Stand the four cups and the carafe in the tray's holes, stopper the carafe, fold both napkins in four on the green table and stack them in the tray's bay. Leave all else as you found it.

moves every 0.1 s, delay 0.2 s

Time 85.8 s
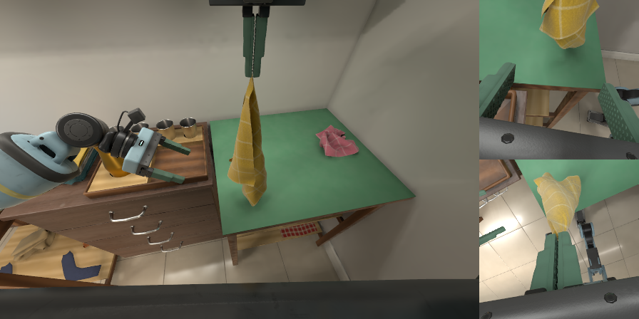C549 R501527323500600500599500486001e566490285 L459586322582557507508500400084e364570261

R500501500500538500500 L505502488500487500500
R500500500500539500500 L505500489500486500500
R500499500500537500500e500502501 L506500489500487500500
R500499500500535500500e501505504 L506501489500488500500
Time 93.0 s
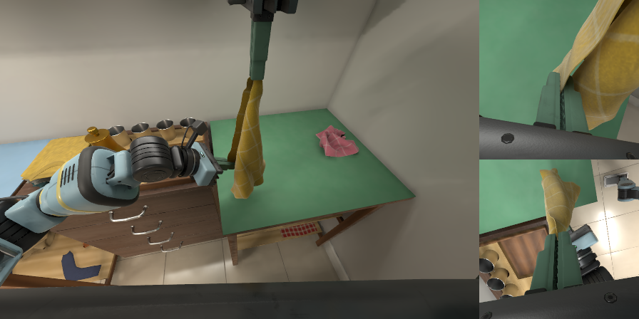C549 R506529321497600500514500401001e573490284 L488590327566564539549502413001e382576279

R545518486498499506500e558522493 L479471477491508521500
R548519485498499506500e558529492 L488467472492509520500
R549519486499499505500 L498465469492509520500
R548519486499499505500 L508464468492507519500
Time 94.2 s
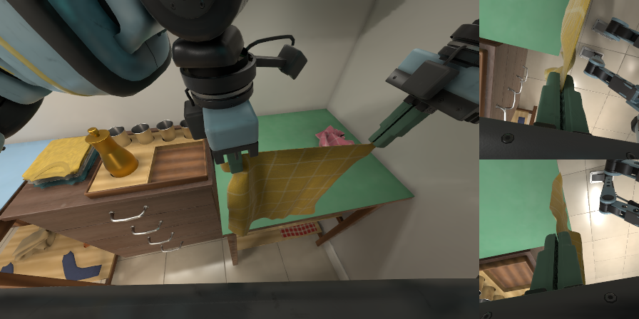C549 R559551305474596496518500402001e629520259 L496552293506600502519500402001e418520299

hold
hold
R501499501500500499500
hold
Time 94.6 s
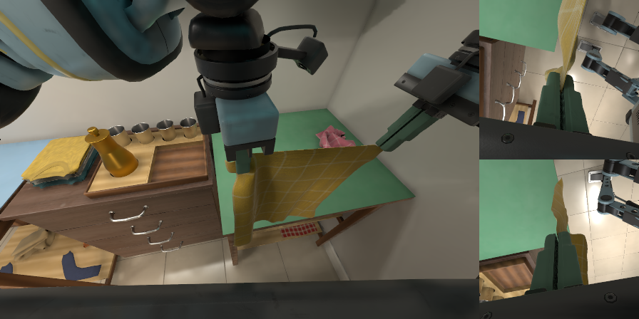C549 R560551304474596495518500402001e630521258 L497551292505600501518500402001e420518299

hold
R501500501
hold
hold
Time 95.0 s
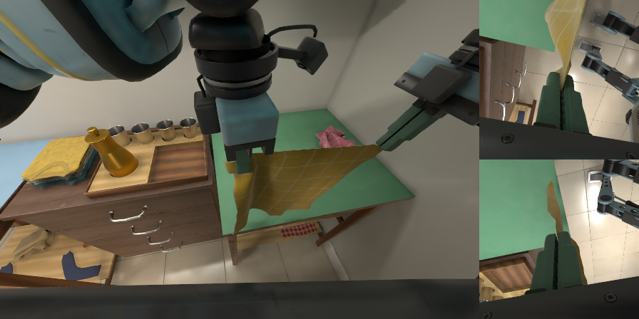C549 R560551305474596495519500402001e630521258 L497551292505600501518500402001e420518299

hold
hold
hold
hold
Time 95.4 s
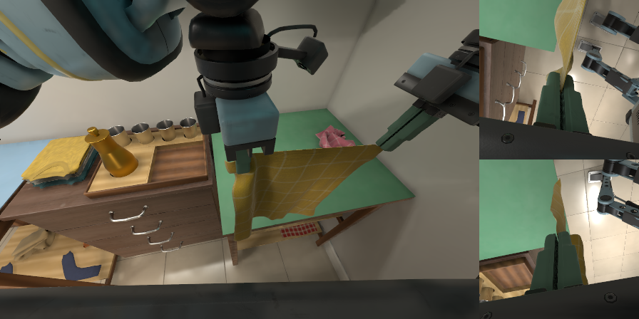C549 R560551305474596495519500402001e630521258 L497551292505600501518500402001e420518299

hold
hold
hold
hold
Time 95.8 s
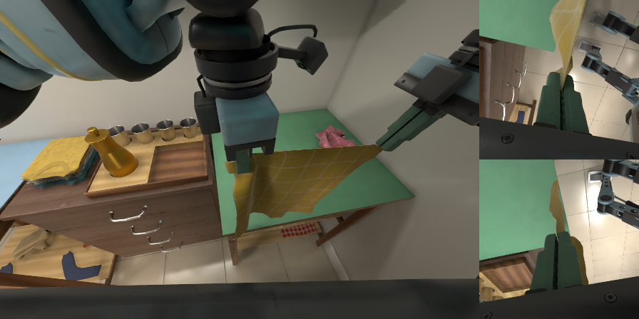C549 R560551305474596495519500402001e630521258 L497551292505600501518500402001e420518299

hold
hold
hold
hold
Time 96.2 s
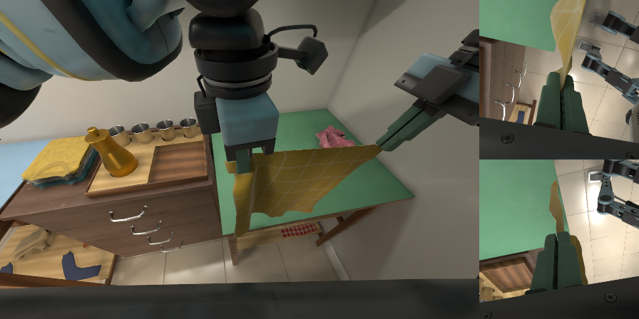C549 R560551305474596495519500402001e630521258 L497551292505600501518500402001e420518299

hold
hold
hold
hold
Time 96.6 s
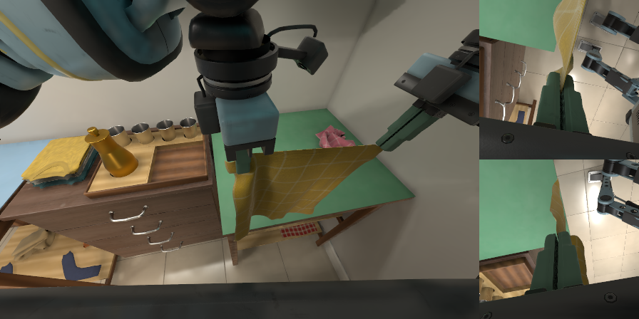C549 R560551305474596495519500402001e630521258 L497551292505600501518500402001e420518299

hold
hold
hold
hold
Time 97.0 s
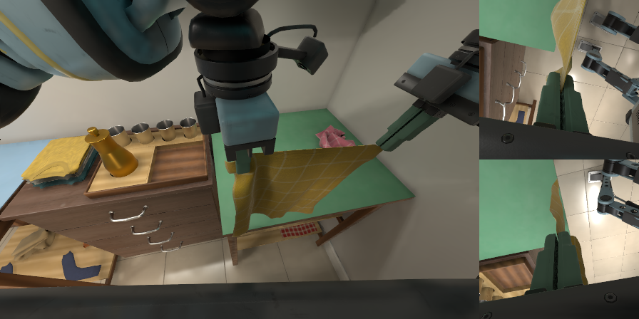C549 R560551305474596495519500402001e630521258 L497551292505600501518500402001e420518299

hold
hold
hold
hold
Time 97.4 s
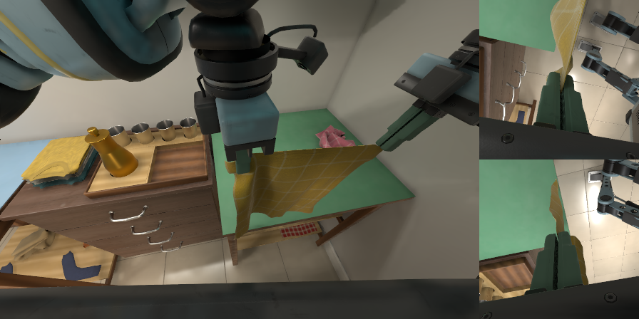C549 R560551305474596495519500402001e630521258 L497551292505600501518500402001e420518299

hold
hold
R501502499 L498503499
R502514492 L500515492
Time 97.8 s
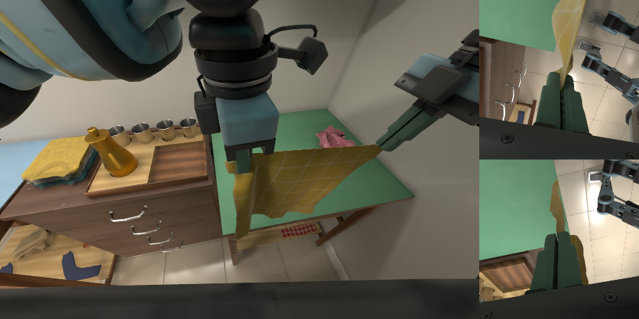C549 R560551305474596495519500402001e630521258 L497551292505600501518500402001e420518299

R504529485 L502529484
R505541481 L502542481
R505549482 L502551482
R503555488e509519488 L501556488500500499500e499529507
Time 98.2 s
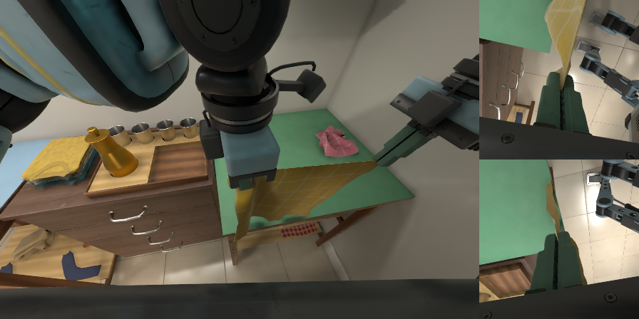C549 R561563299474596495518500402001e634527254 L498562287504600501518500402001e421523300

R502557496e505515494 L499557495e496530505
R500554505 L497554504e495530503
R499549513 L496550512
R497542526 L494543525
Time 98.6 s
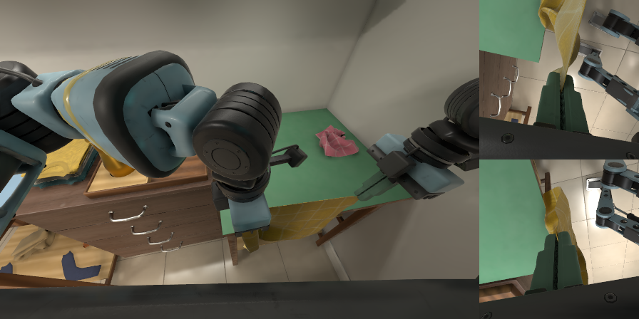C549 R562586297474596495518500402001e636534251 L498586285504600501519500402001e421535303

R494535538 L491536537
R492529548 L489530546
R491524553e475499541 L488525551
R491519555 L487519554
